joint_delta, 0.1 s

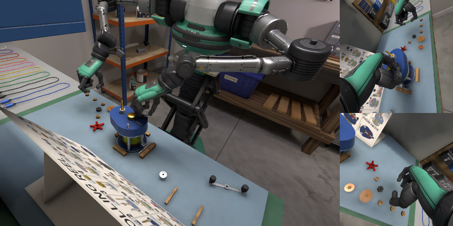R joints 92 67 -109 119 41 -54 72, 482 -234 113, 0 0 -100, 100 -1 0, 18, tips 17 24 106, 17 70 108, 7 43 74, -10 41 66, -21 39 59. L joints 86 48 -95 107 79 -44 3, 479 53 151, 1 -1 -100, -53 85 -1, 16, tips 16 -31 124, 23 -62 125, 6 -63 125, -10 -41 57, -21 -40 52. Torso joints 292. Base. Camera 857 358 525, -70 -38 -60, -56 82 12

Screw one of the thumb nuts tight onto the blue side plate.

R500499500499501500499501t500500500m500500499r500500500l500500499 L472472542409713448145485t498489497i499504499m500505498r499499499l500500500 B500500500
